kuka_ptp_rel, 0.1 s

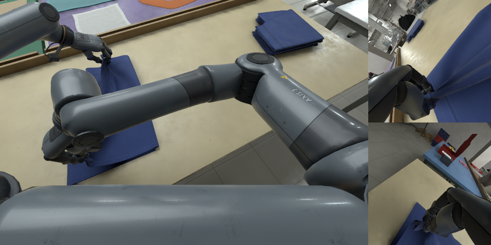R joints 76 6 -74 110 73 -60 4, 232 280 95, -1 -1 -100, -40 92 0, 0, tips 15 40 124, 24 54 125, 6 54 126, -13 48 121. L joints 57 75 -61 83 118 -50 -66, 651 342 54, 23 5 -97, -36 93 -3, 2, tips 17 -43 121, 25 -61 125, 6 -61 124, -13 -55 121. Torso joints 577. Base. Head 0 62. Camera 115 1 512, 47 0 -88, 0 -100 0

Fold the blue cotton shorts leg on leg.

R: PTP_REL {A1 -0.09, A2 -1.59, A3 -0.89, A4 -1.65, A5 -0.75, A6 0.69, A7 0.12}
L: PTP_REL {A1 -0.32, A2 -0.09, A3 0.07, A4 -0.22, A5 0.11, A6 0.09, A7 -0.40}
L: GRIP(0.0)
